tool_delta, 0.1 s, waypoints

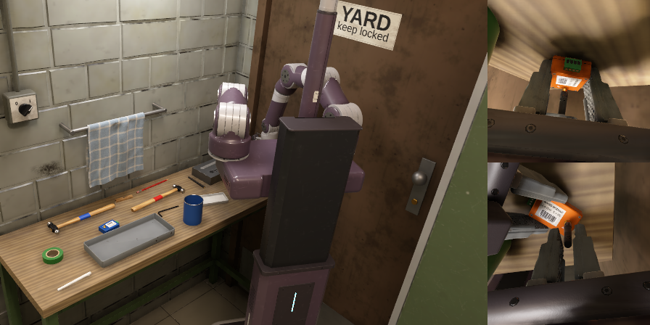R 192 945 1721, 0 100 1, 67 -1 74, 16. L 154 991 1718, 64 77 3, -6 1 100, 39. Base. Camera 1011, 5 47 88, 99 -11 0

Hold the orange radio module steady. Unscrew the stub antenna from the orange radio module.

R501500500500500496484 L500500500501500501490 B500500500
